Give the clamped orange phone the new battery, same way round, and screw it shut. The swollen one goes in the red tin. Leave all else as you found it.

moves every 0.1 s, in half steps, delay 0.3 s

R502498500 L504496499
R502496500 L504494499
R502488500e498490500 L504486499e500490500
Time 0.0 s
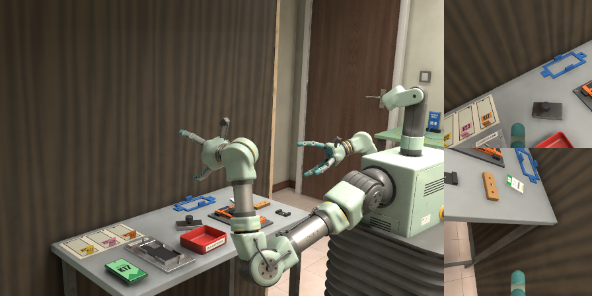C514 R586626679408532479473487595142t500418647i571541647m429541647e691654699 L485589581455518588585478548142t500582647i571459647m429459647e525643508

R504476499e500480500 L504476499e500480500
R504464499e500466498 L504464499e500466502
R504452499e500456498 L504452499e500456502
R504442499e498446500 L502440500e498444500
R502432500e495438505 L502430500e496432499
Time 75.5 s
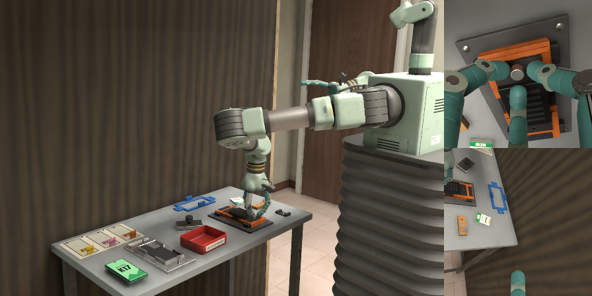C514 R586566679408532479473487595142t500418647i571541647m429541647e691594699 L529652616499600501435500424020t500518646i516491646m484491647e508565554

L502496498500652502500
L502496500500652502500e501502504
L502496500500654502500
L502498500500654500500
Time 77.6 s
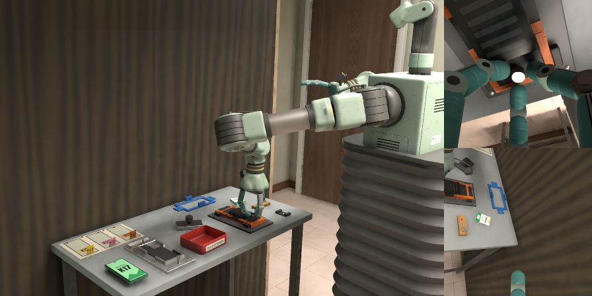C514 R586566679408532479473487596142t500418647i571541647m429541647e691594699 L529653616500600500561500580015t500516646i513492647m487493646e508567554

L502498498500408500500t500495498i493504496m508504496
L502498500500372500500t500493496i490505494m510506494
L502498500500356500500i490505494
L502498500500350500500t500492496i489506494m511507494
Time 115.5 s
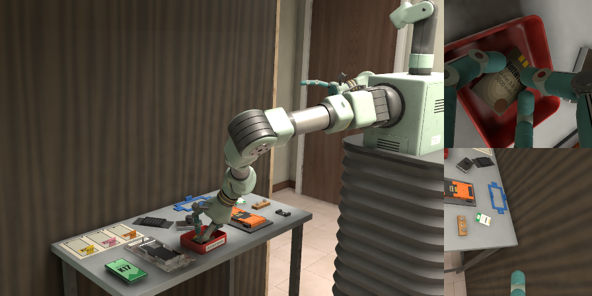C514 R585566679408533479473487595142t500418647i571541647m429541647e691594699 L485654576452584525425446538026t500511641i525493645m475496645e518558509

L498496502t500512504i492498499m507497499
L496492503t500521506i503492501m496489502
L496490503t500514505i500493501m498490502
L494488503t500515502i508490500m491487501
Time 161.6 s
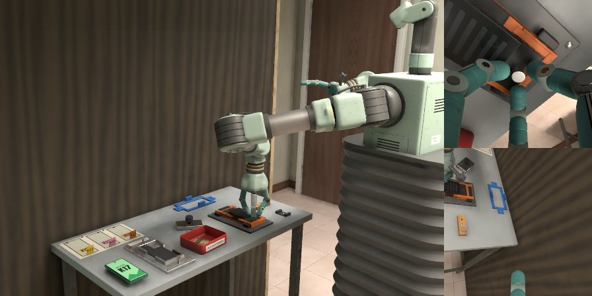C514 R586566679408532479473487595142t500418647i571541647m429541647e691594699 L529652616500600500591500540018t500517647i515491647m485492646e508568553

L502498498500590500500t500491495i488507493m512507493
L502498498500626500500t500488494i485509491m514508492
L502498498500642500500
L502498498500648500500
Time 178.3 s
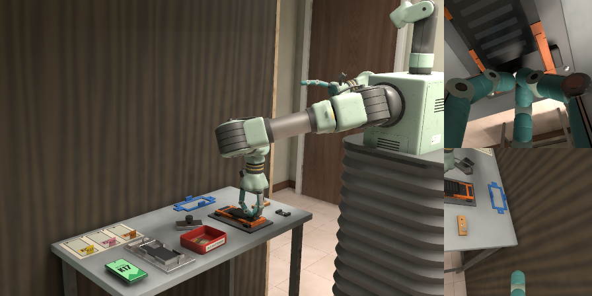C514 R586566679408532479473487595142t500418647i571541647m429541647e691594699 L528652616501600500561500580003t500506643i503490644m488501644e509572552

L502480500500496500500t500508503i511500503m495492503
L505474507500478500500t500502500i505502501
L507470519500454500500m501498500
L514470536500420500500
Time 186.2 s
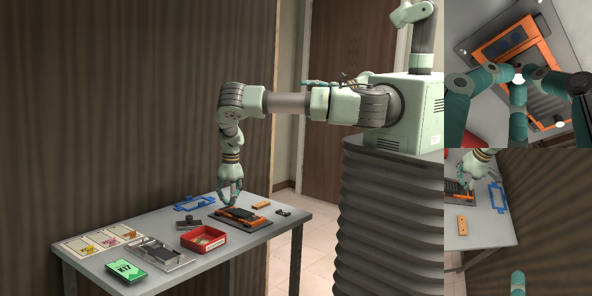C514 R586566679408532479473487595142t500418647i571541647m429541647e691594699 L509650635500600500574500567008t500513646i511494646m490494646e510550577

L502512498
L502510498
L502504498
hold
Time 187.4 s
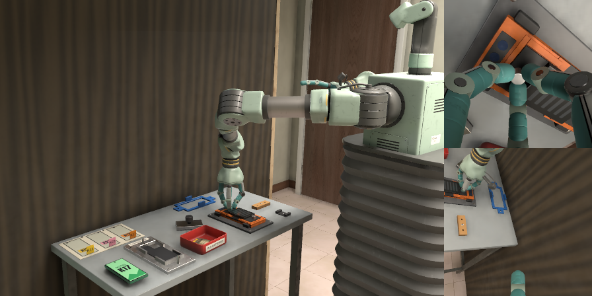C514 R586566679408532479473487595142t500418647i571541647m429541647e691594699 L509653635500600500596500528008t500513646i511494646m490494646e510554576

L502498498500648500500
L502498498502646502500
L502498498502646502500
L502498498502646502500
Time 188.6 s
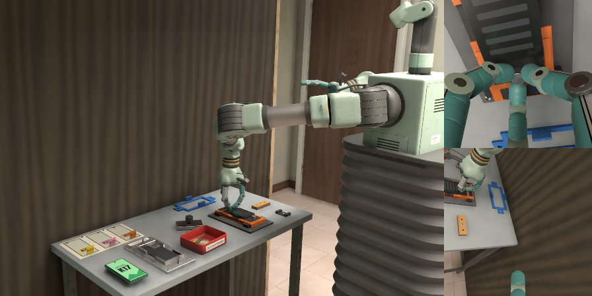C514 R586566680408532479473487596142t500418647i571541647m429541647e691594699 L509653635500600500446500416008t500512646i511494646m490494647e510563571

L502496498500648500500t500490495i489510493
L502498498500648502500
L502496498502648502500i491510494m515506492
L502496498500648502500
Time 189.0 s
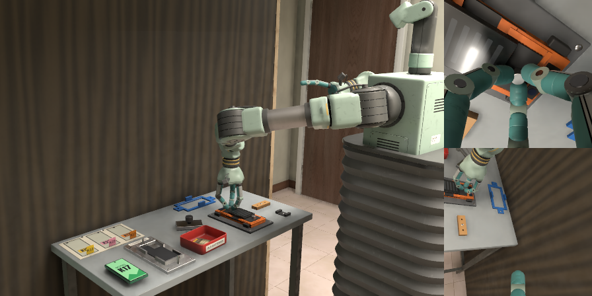C514 R586566679408532479473487595142t500418647i571541647m429541647e691594699 L509653635500600500402500480008t500512646i509493646m489495647e510566570

L502496498500648502500
L502498498500648502500
L502496498500648502500e503510504
L502496498500648500500
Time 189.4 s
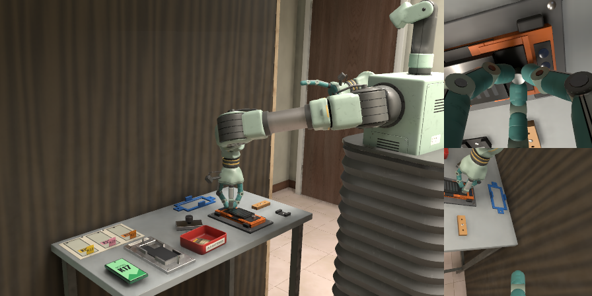C514 R586566679408532479473487595142t500418647i571541647m429541647e691594699 L509653635500600500424500565008t500513646i510494646m489494647e510569569

L502496500500640500500t500492496i492507495m511505494
L502496500500602500500t500497498i497502498m504501498
L502494500502558500500t500501500i501500500m500498500
L502492498t500502500i502500500m499497500
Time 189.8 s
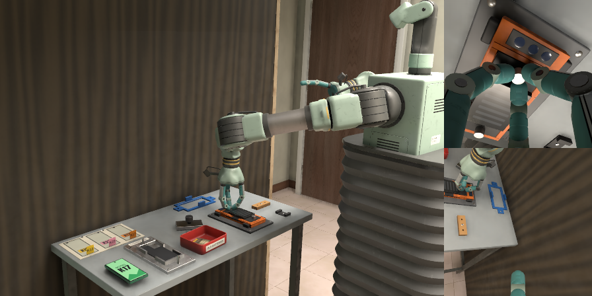C514 R586566679408532479473487596142t500418647i571541647m429541647e691594699 L509653635500600500485500599008t500513646i510493646m489496647e510570569

L502490498500500500500t500503500i503500500m497496500
L502490498500456500500t500504500i504500500m497495501
L502488498500410500500t500502500m497495501
L504488497500374500500i502499500m496494501
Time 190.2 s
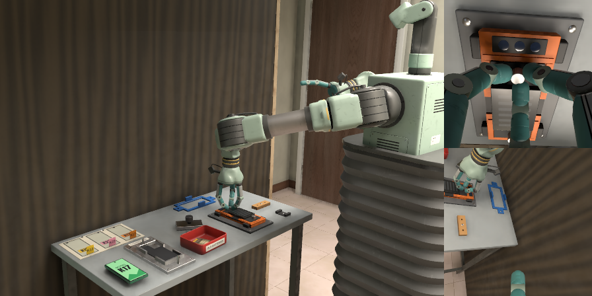C514 R586566679408532479473487596142t500418647i571541647m429541647e691594699 L509653635501600501519499598012t500515646i512492647m488496646e510571568

L504488497500356498500
L504494497498350498500i501499500e500482512
L502496500500348498500t500501500m499500500
L502496500498348498500i501500500
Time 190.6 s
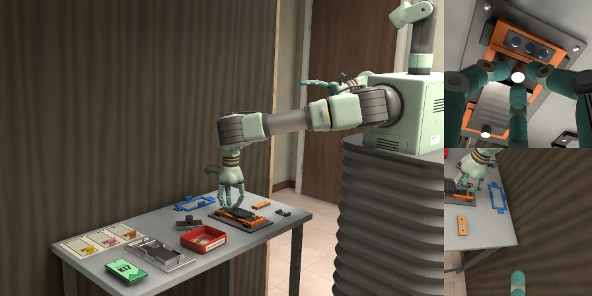C514 R586566679408532479473487595142t500418647i571541647m429541647e691594699 L509652635500600501464499593019t500517646i515491647m485491647e510569568

L502496500500348498500
L502498498500348498500
L502496498500350500500
L502496498498350500500e500482514
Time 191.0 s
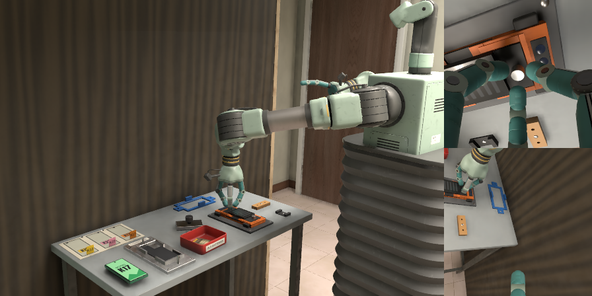C514 R586566679408532479473487595142t500418647i571541647m429541647e691594699 L509652635500600500411500545020t500518646i515491647m484490647e510567569

L502496498500350498500
L502496498500348498500
L502498500500348498500
L502498500500348498500e501482518
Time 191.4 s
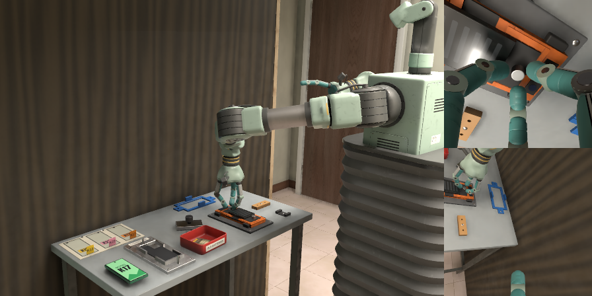C514 R586566679408532479473487595142t500418647i571541647m429541647e691594699 L509652635500600500410500456021t500518646i516491647m483491647e509564570

L502498500500348498500
L502496498498348498500
L502496498498350498500
L502496498498350500500
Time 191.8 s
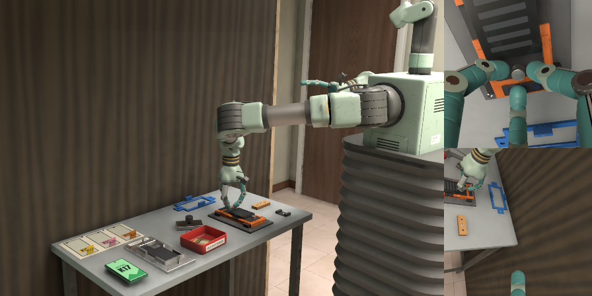C514 R586566679408532479473487596142t500418647i571541647m429541647e691594699 L509652635500600501473501404021t500518646i516491647m483491647e509561571

L502496498500350500500
L502498498500348500500
L502498498500348498500e503482520
L502498500500348498500
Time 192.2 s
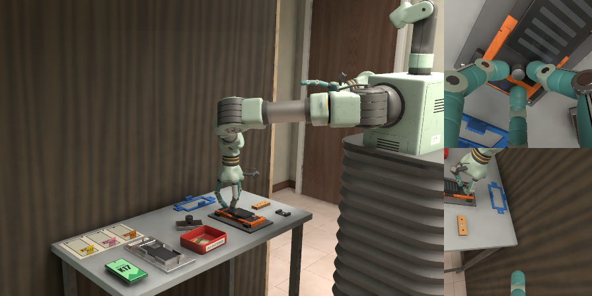C514 R586566679408532479473487596142t500418647i571541647m429541647e691594699 L509652635500600500543500410021t500518646i516491647m483491647e509559573

L502498498500348498500
L502498500500350500500
L502500498500350500500
L502498498500350500500
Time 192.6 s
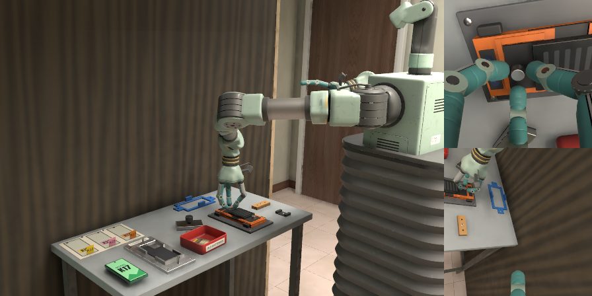C514 R586566679408532479473487596142t500418647i571541647m429541647e691594699 L509652635501600500596499471021t500518646i516491647m483491647e509556574

L502500498500356500500
L502498498500394498500
hold
L502498498500476500500
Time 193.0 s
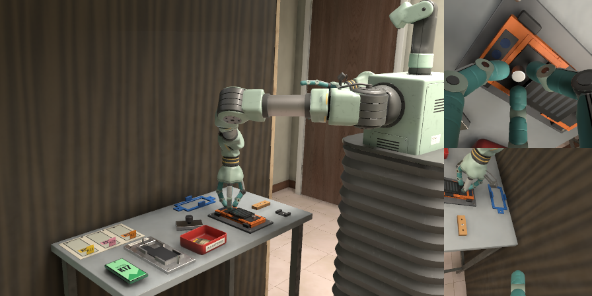C514 R586566679408532479473487596142t500418647i571541647m429541647e691594699 L509652635500600501586500551021t500518646i516491647m483491647e510553577

hold
hold
hold
Lm499500500
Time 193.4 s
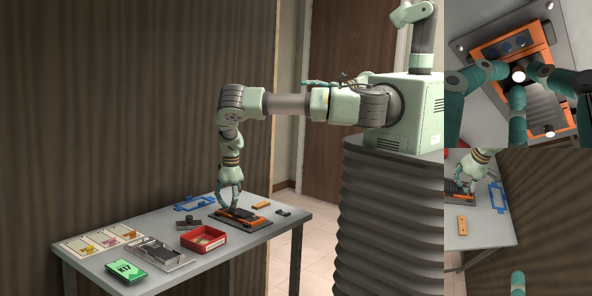C514 R586566679408532479473487596142t500418647i571541647m429541647e691594699 L509652635500600501562499578020t500518646i516491647m484491647e510551578

hold
hold
L504498497
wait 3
L502500498t500497500i496502500m502502500
L502502498t500496500i496503500m503502500
Lt500496500i496503500
L502500498500506500500t500496501i497502500m503502501
L502498498500546500500t500499500i497502499m501501500e501508508
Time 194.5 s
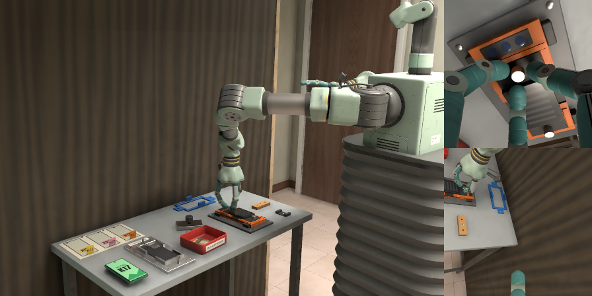C514 R586566679408532479473487596142t500418647i571541647m429541647e691594699 L509652635500600501562499578019t500517646i515491647m485491646e510551578

L502498498500590500500t500496498i493504496m505503497
L502500498500626500500t500493495i489507493m510505494
L504498497500642500500t500492495
L504496497500650500500t500492496i489508493m511505494
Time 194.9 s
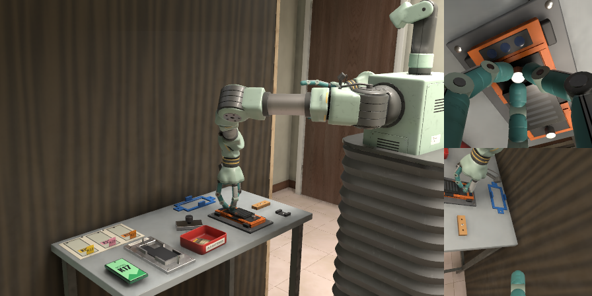C514 R586566679408532479473487595142t500418647i571541647m429541647e691594699 L509653635500600501571499571011t500514647i512493647m488493647e510552578

L504496497500652500500t500491495i488509492m512506493
L504496497500652500500t500490495i486510491m513507492e501522496
L504496497500650500500
L504496497500650500500
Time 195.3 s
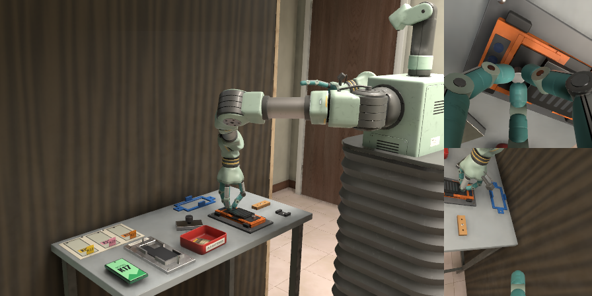C514 R586566679408533479473487596142t500418647i571541647m429541647e691595700 L509653635501600500600499502009t500512645i510493646m489494645e510556575

L502498498500652500500
L502498498500652500500m514507492
L502496498500652500500e502520500
L502496498502650500500
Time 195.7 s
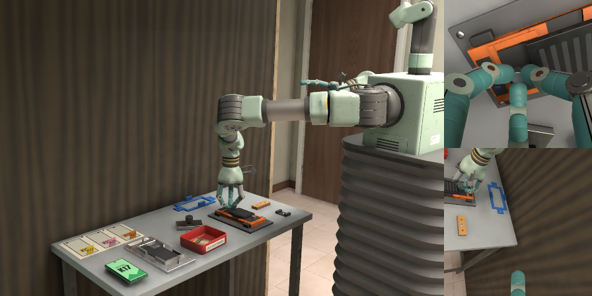C514 R586566679408532479473487596142t500418647i571541647m429541647e691594699 L509653635501600499569499427008t500512645i510493646m489494645e510559574

L502496498502650500500
L502498498502652500500
L504496497500652502500i487511491m514506492
L504496497500652502500e502514502
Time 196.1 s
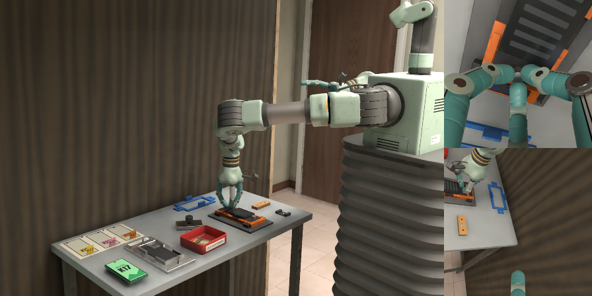C514 R586566679408532479473487595142t500418647i571541647m429541647e691594699 L509653635500600499493499400008t500512645i510493646m489494645e510562572

L504496497500652502500
L502498498500652500500
L502498498500652500500
L502496498500650500500
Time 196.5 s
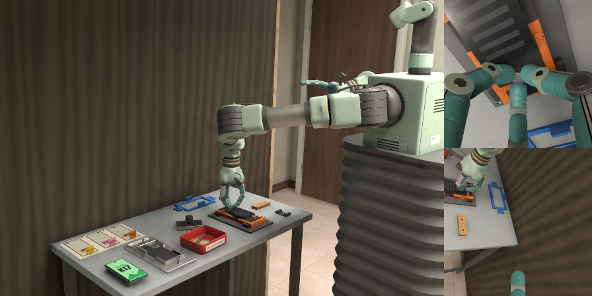C514 R586566679408532479473487596142t500418647i571541647m429541647e691594699 L509653635500600499428499430008t500512645i510493646m489494645e510564571

L502496498500650500500
L502496498500650500500
L502496498500652500500e502510502
L502496498502652500500
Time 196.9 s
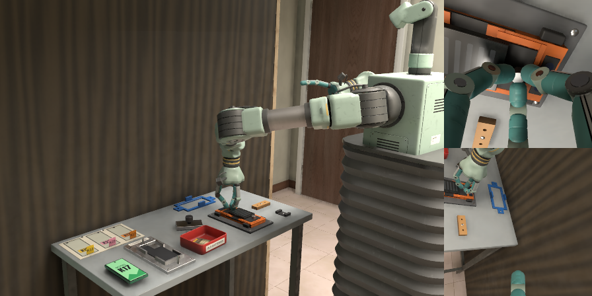C514 R586566679408532479473487595142t500418647i571541647m429541647e691594699 L509653635499600500401500516008t500512645i510494646m489494645e510567570

L502496498502652500500
L502496498502652500500
L502496498500644502500t500493496i490509493m511504494
L502496498500606502500t500498499i497503498m504501498
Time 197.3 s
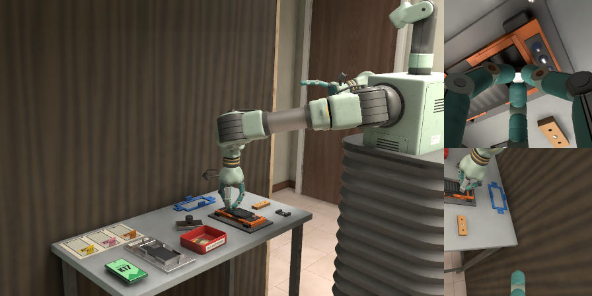C514 R586566679408532479473487595142t500418647i571541647m429541647e691594699 L509653635500600500437500578008t500512645i510494646m490494645e510568569

L502494498t500501500i500499500m499500500
L502492500t500502500i502499500m498499500
L504490499500500500500t500502500i502498500m497498500
L504492499500456500500
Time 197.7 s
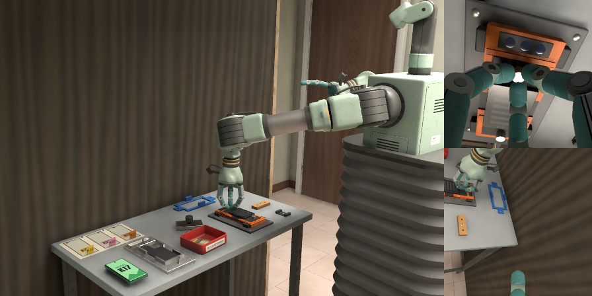C514 R586566679408532479473487595142t500418647i571541647m429541647e691594699 L509653635500600500510500600008t500513645i511494646m490494645e510571568

L502492498500410500500t500501500i503498500
L502496498500372500500t500502500i503499500m498499501e499486508
L502496500500356500500m498499501
L502496500500350500500t500502501m498499501
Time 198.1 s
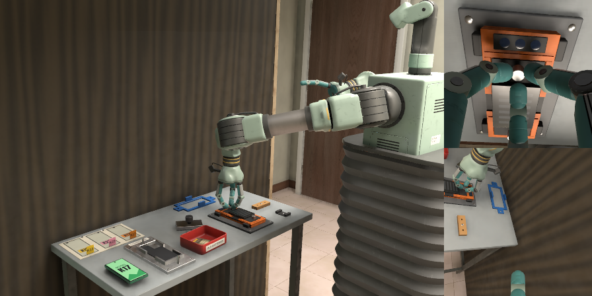C514 R586566679408532479473487595142t500418647i571541647m429541647e691594699 L509652635500600500509500600014t500515646i513492646m487493645e510570568

L502496500500350500500
L502496498500348500500t500501501
L502498498500348500500m499499500e500484512
L502498498500348500500
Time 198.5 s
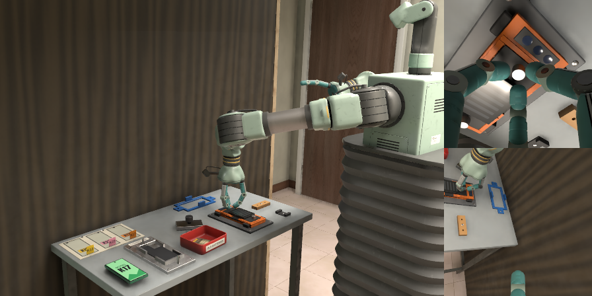C514 R586566679408532479473487596142t500418647i571541647m429541647e691594699 L509652635499600500437500578019t500518646i515491646m485492646e510568569

L502496500500350500500
L502496498500350500500
L502498498500350500500
L502498498500348500500e500482516
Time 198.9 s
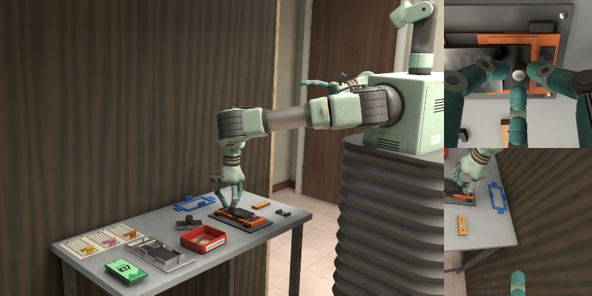C514 R586566679408532479473487595142t500418647i571541647m429541647e691594699 L509652635499600500400499506020t500518647i515491646m484491646e510565570

L502498500500348500500
L502496500500348500500
L502496500500348500500
L502496498500348500500
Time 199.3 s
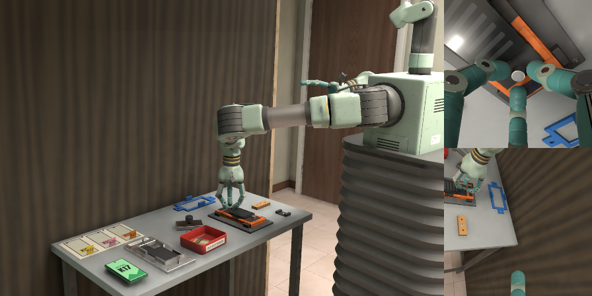C514 R586566679408532479473487596142t500418647i571541647m429541647e691594699 L509652635500600499421499438020t500518647i515491646m484491646e510564571

L502496498500348500500
L502498498500350500500
L502496498500350500500e502478514
L502498498500350500500
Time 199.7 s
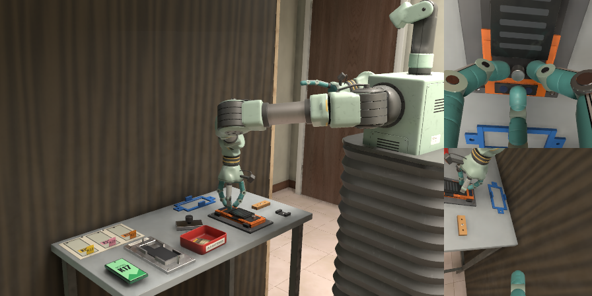C514 R586566679408532479473487596142t500418647i571541647m429541647e691594699 L509652635500600499493499400020t500518647i515491646m484491646e509560573

L502496498500348500500
L502498500500348500500
L502498500500348500500
L502498498500350500500
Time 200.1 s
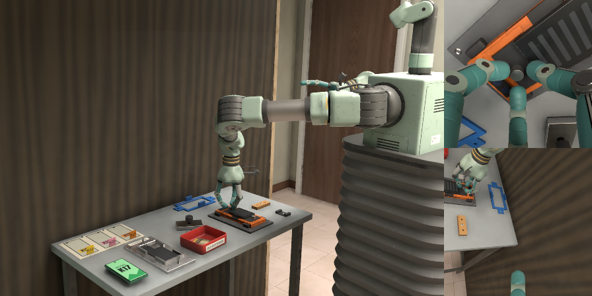C514 R586566679408532479473487596142t500418647i571541647m429541647e691594699 L509652635500600499569499427020t500518647i515491646m484491646e509557574

L502500498500350500500e505478517
L502500498500348500500
L502500498500356500500
L502498498500394500500
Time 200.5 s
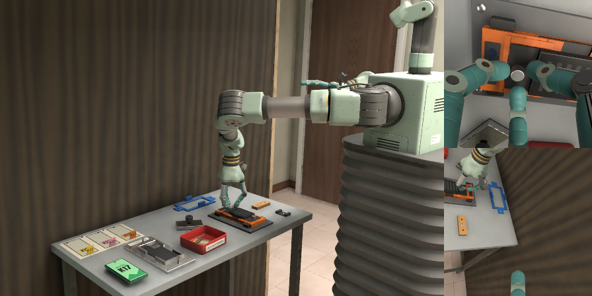C514 R586566679408532479473487596142t500418647i571541647m429541647e691594699 L509652635501600500600499502020t500518647i515491646m484491646e510554576

L502498498
hold
Lm499500501
L502498498500498500500
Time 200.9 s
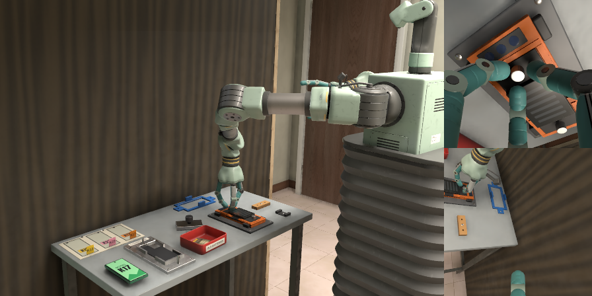C514 R586566679408532479473487596142t500418647i571541647m429541647e691594699 L509652635500600500570500571020t500518647i515491646m484490646e510551578

hold
hold
L502500500t500495500i497502501m503502501
L502502500
Lt500494500i496502500m504503500
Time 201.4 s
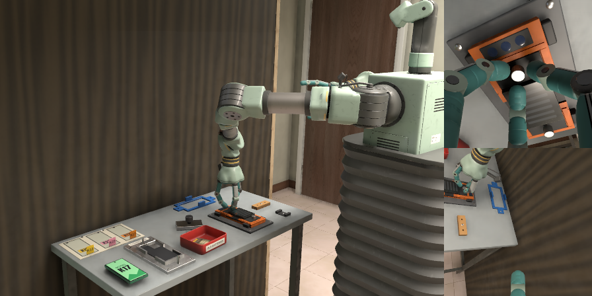C514 R586566679408532479473487595142t500418647i571541647m429541647e691594699 L509652635501600500562499578020t500518647i515491646m485491646e510550578

L502502498500508502500t500498499m502502499
L502500498500546502500t500494497i493504496m506504496
L502500498500590502500t500491496i489506494m511506494
L502498498500626500500t500491496i489507494m511506494
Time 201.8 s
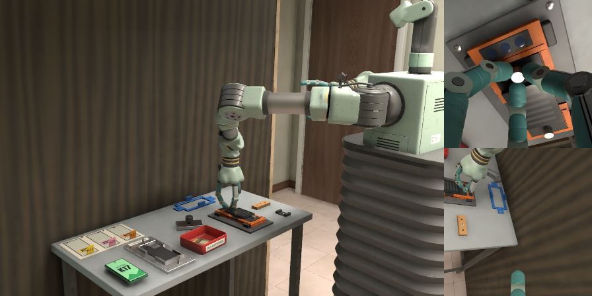C514 R586566679408532479473487596142t500418647i571541647m429541647e691594699 L509653635501600500562499578011t500513647i513493647m488493647e510551579

L500498498500642500500
L500498498500648500500t500491495i488508493m512507493
L500498498500650500500t500490494i487508492m514508492e500524498
L502498498500652500500t500489494i486509491m515508491
